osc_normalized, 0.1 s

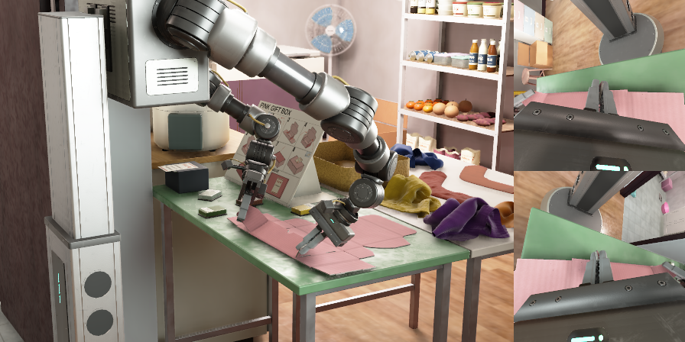R 384 -153 50, -58 43 -69, -27 70 66, 3. L 374 149 49, -54 -47 -70, 21 73 -65, 4. Base. Camera -597 -1702 707, 47 85 -24, 88 -48 0

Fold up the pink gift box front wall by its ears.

[-0.001, 0.007, -0.002, -0.017, 0.015, -0.002, 0.99, -0.002, -0.002, 0.000, 0.012, 0.010, 0.008, 1.00, 0.000, 0.000, 0.000]
